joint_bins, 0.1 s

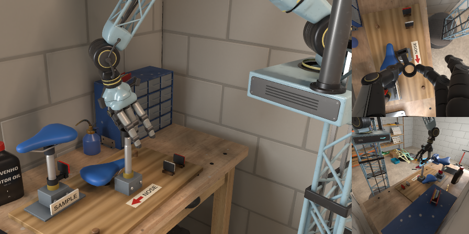R joints -46 50 9 99 156 -48 70, 477 472 283, 1 -28 -96, -100 -4 0, 29, tips 0 -29 175, 30 95 176, 0 23 177, -30 94 176. Torso joints 862. Camera -490 1113 801, 69 -62 -38, -66 -75 3

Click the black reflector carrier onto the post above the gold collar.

135 131 134 125 123 124 138 24 128 128 128 128 128 128 128 128 128 128 128 128 128
